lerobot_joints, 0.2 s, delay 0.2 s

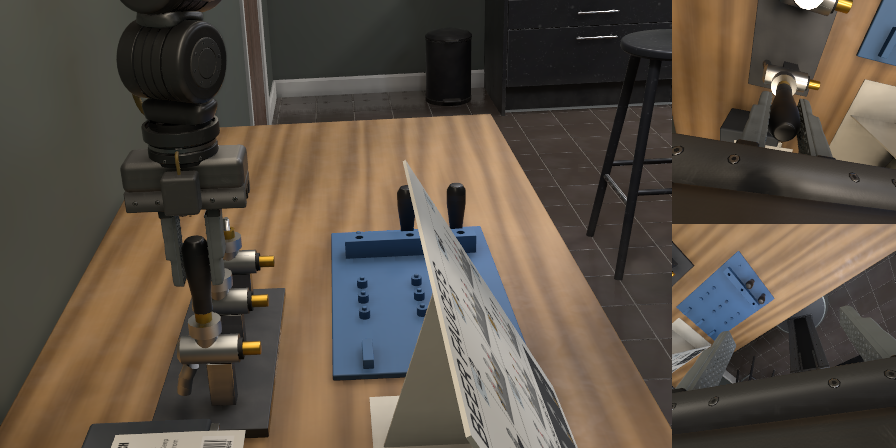R joints 150 -9 -132 96 -29 54 -157, 456 20 511, 0 0 -100, 0 -100 0, 110. L joints 89 61 -114 66 -67 10 28, 496 610 164, 0 0 -100, -93 -37 0, 26. Torso joints 904. Camera 67 1291 552, 35 -85 -40, -93 -36 -5
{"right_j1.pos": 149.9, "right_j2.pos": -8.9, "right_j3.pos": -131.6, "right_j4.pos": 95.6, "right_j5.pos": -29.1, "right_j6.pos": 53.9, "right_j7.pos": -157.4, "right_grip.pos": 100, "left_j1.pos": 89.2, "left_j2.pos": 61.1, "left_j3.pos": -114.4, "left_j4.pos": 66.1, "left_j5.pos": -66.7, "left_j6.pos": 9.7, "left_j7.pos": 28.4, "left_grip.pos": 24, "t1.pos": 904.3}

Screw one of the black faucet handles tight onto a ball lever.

{"right_j1.pos": 149.8, "right_j2.pos": -9.0, "right_j3.pos": -131.6, "right_j4.pos": 95.5, "right_j5.pos": -29.1, "right_j6.pos": 54.0, "right_j7.pos": -157.5, "right_grip.pos": 100, "left_j1.pos": 93.5, "left_j2.pos": 59.9, "left_j3.pos": -123.3, "left_j4.pos": 67.0, "left_j5.pos": -62.4, "left_j6.pos": 13.2, "left_j7.pos": -15.0, "left_grip.pos": 0, "t1.pos": 904.2}
